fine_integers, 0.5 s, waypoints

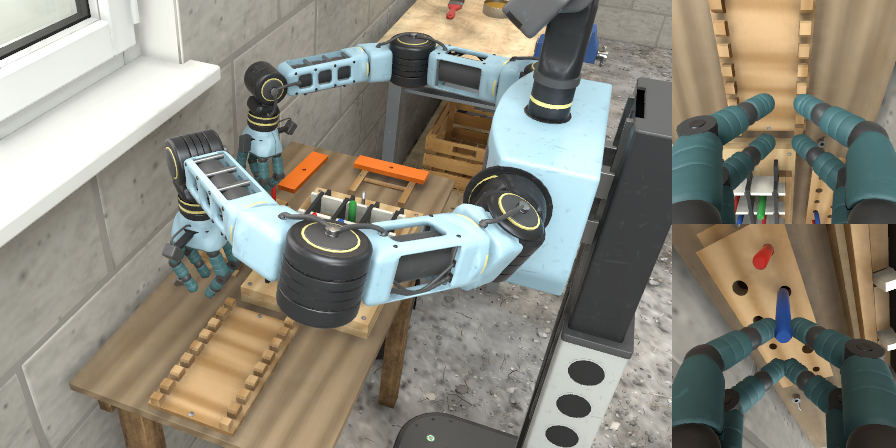R 577 -68 76, 5 11 -99, -93 36 -1, 6, tips 19 -12 131, 19 11 131, -19 5 130, -19 -5 130. L 483 290 139, 0 -1 -100, 100 0 0, 13, tips 19 15 131, 19 -15 131, -19 -15 131, -19 14 131. Base. Camera 38 969 836, 27 -76 -59, -93 -36 4
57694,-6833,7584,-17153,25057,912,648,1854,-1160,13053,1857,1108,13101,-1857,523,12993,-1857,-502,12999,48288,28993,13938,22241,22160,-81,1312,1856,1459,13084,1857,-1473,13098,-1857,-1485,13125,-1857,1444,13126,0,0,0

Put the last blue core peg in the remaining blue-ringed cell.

50378,-8132,13713,-17179,25108,1010,0,1854,380,12326,1857,-1386,11801,-1857,-1511,11722,-1857,1533,11727,48265,29004,13947,22240,22160,-77,1276,1856,1465,13082,1857,-1483,13093,-1857,-1557,13121,-1857,1456,13122,-1,3,-1
